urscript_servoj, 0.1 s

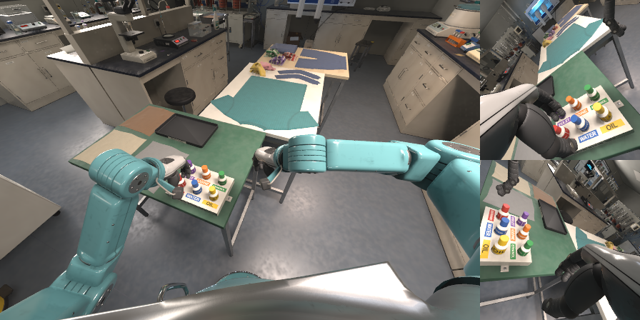R joints 68 46 -78 134 36 -83 69, 406 -124 1002, 1 0 -100, 96 26 0, 44, tips 15 17 124, 21 77 125, 4 76 125. L joints 23 15 -27 134 13 -107 23, 407 127 1004, 0 0 -100, -97 25 0, 43, tips 15 -18 124, 21 -76 125, 4 -76 125. Torso joints 374. Base. Head -8 50. Camera 123 -11 1426, 64 -9 -77, -14 -99 0
servoj([1.1785, 0.8073, -1.3699, 2.3348, 0.6279, -1.4522, 1.2097]) # right
rq_move(138) # right
set_thumb([0.015, 0.017, 0.124]) # right
set_index([0.021, 0.077, 0.125]) # right
set_middle([0.004, 0.076, 0.125]) # right
servoj([0.4084, 0.2702, -0.4643, 2.3328, 0.2343, -1.8589, 0.3957]) # left
rq_move(140) # left
set_thumb([0.015, -0.018, 0.124]) # left
set_index([0.021, -0.076, 0.125]) # left
set_middle([0.004, -0.076, 0.125]) # left
set_torso([0.374])
set_base([0.000, 0.000, 0.0000])
set_head([-0.1388, 0.8720])

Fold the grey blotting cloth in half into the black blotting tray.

servoj([1.1790, 0.8067, -1.3697, 2.3303, 0.6307, -1.4501, 1.2068]) # right
rq_move(139) # right
servoj([0.4087, 0.2697, -0.4634, 2.3297, 0.2353, -1.8557, 0.3950]) # left
set_base([-0.006, 0.047, -0.1168])
set_head([-0.1412, 0.8718])
